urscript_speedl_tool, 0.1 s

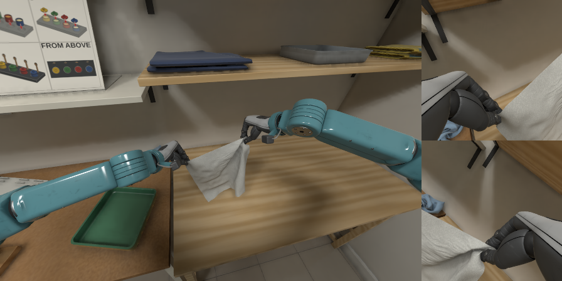R 127 318 409, -20 96 19, -37 -26 89, 0, tips 17 43 125, 22 51 126, 7 46 124. L -91 378 362, 45 85 26, 12 23 -97, 0, tips 12 -41 124, 21 -45 124, 4 -47 125. Base. Head -12 38. Camera 632, 0 62 79, 100 0 0

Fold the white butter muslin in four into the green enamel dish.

speedl(in_tool([0.000, 0.000, 0.000, 0.00, 0.00, 0.00]), a=5) # right
rq_move(254) # right
set_thumb([0.000, 0.000, 0.000]) # right
set_index([0.000, 0.000, 0.000]) # right
set_middle([0.000, 0.000, 0.000]) # right
speedl(in_tool([0.000, 0.000, 0.000, 0.00, 0.00, 0.00]), a=5) # left
rq_move(255) # left
set_thumb([0.000, 0.000, 0.000]) # left
set_index([0.000, 0.000, 0.000]) # left
set_middle([0.000, 0.000, 0.000]) # left
set_base([0.000, 0.000, 0.00])
set_head([0.00, 0.00])
